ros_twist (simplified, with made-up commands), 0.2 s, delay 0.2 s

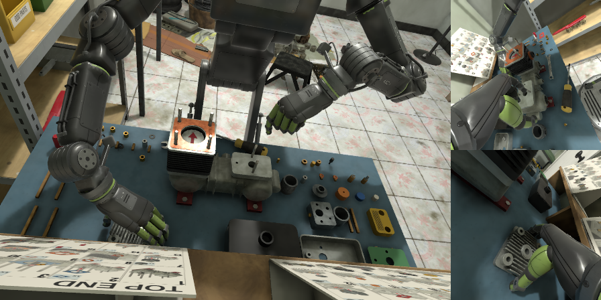R 592 -248 17, 14 -1 -99, 13 99 0, 96, tips 15 -18 120, 21 111 121, 4 113 122, -13 113 118, -28 110 98. L 371 73 182, 0 0 -100, -31 95 0, 39, tips 15 -10 124, 15 -84 125, 7 -43 74, -10 -40 66, -21 -39 60. Base. Camera 892 -154 662, -66 13 -74, -1 98 18

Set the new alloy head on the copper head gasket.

right_twist: {linear: {x: 0.000, y: 0.000, z: 0.000}, angular: {x: 0.00, y: 0.00, z: 0.00}}
right_gripper: {position: 0.096}
right_thumb: {thumb_x: 0.000, thumb_y: 0.000, thumb_z: 0.000}
right_index: {index_x: 0.000, index_y: 0.000, index_z: 0.000}
right_middle: {middle_x: 0.000, middle_y: 0.000, middle_z: 0.000}
right_ring: {ring_x: 0.000, ring_y: 0.000, ring_z: 0.000}
right_little: {little_x: 0.000, little_y: 0.000, little_z: 0.000}
left_twist: {linear: {x: 0.000, y: 0.000, z: 0.000}, angular: {x: 0.00, y: 0.00, z: 0.00}}
left_gripper: {position: 0.039}
left_thumb: {thumb_x: 0.000, thumb_y: 0.000, thumb_z: 0.000}
left_index: {index_x: 0.000, index_y: 0.000, index_z: 0.000}
left_middle: {middle_x: 0.000, middle_y: 0.000, middle_z: 0.000}
left_ring: {ring_x: 0.000, ring_y: 0.000, ring_z: 0.000}
left_little: {little_x: 0.000, little_y: 0.000, little_z: 0.000}
cmd_vel: {linear: {x: 0.000, y: 0.000}, angular: {z: 0.00}}
